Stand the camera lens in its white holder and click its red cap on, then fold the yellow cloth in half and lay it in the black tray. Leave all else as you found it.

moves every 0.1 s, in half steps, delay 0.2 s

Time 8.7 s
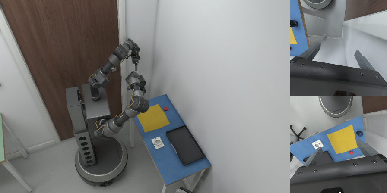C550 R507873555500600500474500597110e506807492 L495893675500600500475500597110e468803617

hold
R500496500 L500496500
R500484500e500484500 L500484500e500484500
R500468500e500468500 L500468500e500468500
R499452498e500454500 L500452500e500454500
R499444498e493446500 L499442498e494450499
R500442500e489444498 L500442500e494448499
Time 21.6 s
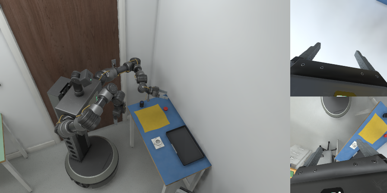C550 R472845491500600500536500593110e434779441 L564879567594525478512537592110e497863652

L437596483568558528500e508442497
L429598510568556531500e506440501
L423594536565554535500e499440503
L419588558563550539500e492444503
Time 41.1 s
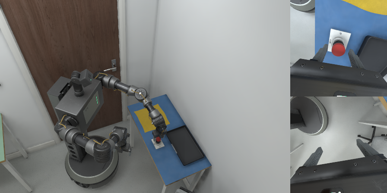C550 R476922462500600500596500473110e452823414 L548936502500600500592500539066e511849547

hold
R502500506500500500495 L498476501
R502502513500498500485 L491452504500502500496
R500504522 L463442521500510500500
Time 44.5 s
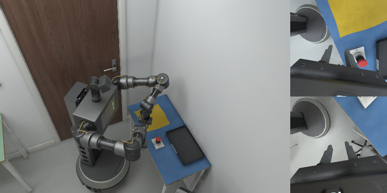C550 R510926471499600500598501482040e496827419 L521926524499600500598501481039e551832570

R499500503 B500500539
R503502505 L503502505 B500500551
B500500561
B500500568
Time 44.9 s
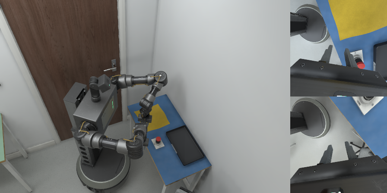C550 R513926478500600500599500490040e506827428 L519926532500600500599500489039e545832583

B500500575
R498498501 B500500577
B500500578
B500500575
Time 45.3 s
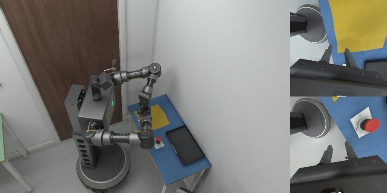C550 R521926499500600500600500510040e524827449 L515926553500600500600500510039e530832608

R500500500 B500500572
B500500564
B500500555
R501500497 B500500543
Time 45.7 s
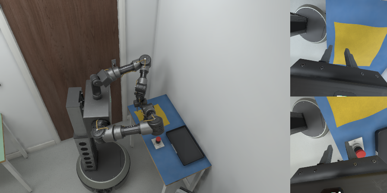C550 R524926522500600500595500531040e537827472 L507926573500600500595500531039e510832630

B500500530
B500500517
R499500496 L502500496
hold
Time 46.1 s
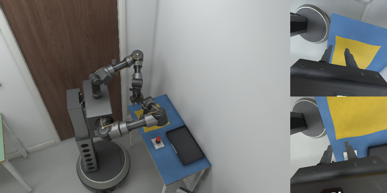C550 R523926534500600500591500542040e541827484 L501926583500600500591500541039e499832638

hold
hold
hold
R499522498 L500522500
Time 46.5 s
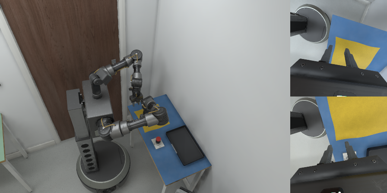C550 R523926534500600500591500542040e542827484 L501926583500600500591500542039e499832638

R501544497 L502544496
R504558495500502500500 L502558496
R505554497 L505552497500502500500
R501534497 L502534499
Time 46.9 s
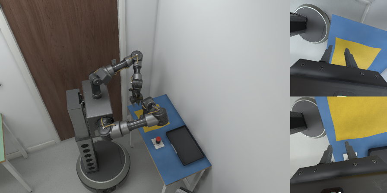C550 R523931534500600500591500542040e543833484 L501931582500600500591500542039e501838637

hold
hold
hold
hold
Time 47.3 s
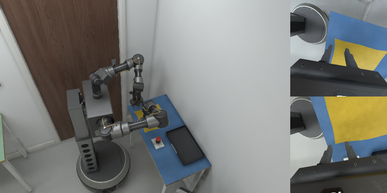C550 R523937533500600500591500541040e543837485 L501937582500600500591500541039e502842637

R502520499 L503520501
R502542499 L503542498
R502562499500502500500 L503560498
R503566498 L505564497
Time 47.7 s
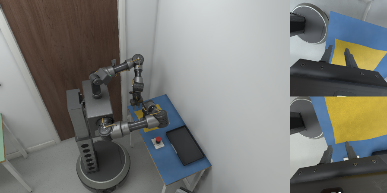C550 R523939533500600500591500541040e544840485 L502940582500600500591500541039e502845636

R503558498 L503556498
R500542500 L501542497e502532496
R497522499 L497524499e502512499
Le500506500
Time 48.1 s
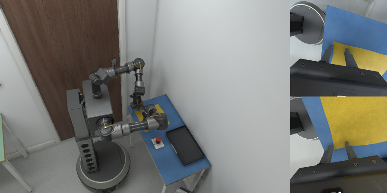C550 R524951533500600500592500540040e544849486 L502951582499600500591500541039e503855635

hold
R500506500498500501490 L500506500498500501490
R497506499498500501490 L500506500498500501490
R497506499499500503490 L498506501498500501490
